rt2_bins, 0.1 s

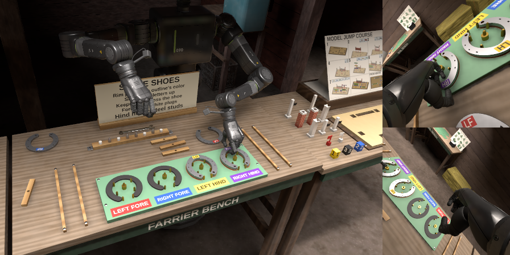R 518 -359 301, 0 0 -100, 94 34 0, 19, tips 17 23 107, 17 71 108, 6 44 74, -10 40 66, -21 39 59. L 504 31 21, 0 -1 -100, -100 -1 0, 20, tips 17 -23 107, 17 -71 108, 6 -45 68, -10 -42 60, -22 -40 54. Base. Camera 1401 -616 920, -72 37 -59, 40 91 7

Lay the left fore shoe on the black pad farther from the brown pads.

0 128 128 128 128 128 128 206 128 128 128 128 128 128 128 128 128 128 128 128 128 128 128 128 128 128 128 128 128 203 128 127 127 128 128 128 128 128 129 128 129 130 128 128 130 128 128 128
